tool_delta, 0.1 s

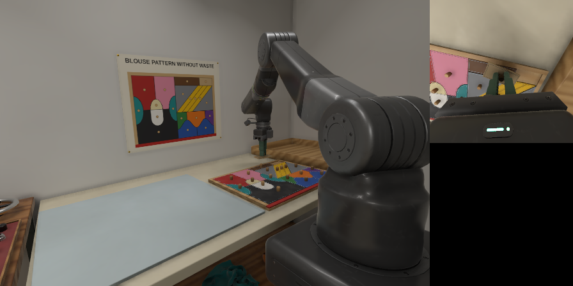R 221 252 1038, -1 100 0, 60 1 80, 12. Base. Camera 1128, -1 18 98, 100 4 0

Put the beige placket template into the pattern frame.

R476547503500500485488
